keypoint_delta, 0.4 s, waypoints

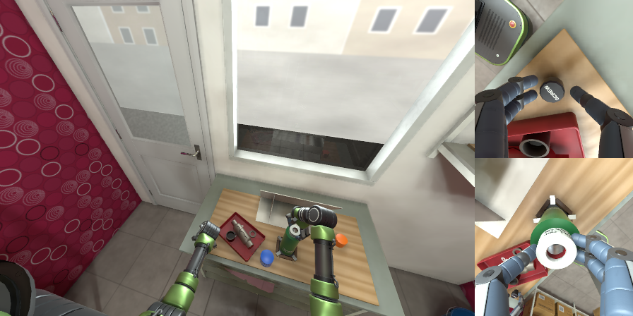R 273 793 380, 0 100 -1, 49 -1 -87, 40, tips 0 -27 144, 12 30 146, -12 30 146. L -152 979 405, 2 100 -5, -45 5 89, 44, tips 0 31 145, 12 -30 147, -12 -30 147. Base. Camera 1022, 0 66 75, 100 0 0

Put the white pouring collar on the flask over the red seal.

R500499500507500487493501513t500514495i500487497m500487497 L500500500504500491496501508t500494500i500506500m500507500 B500500500
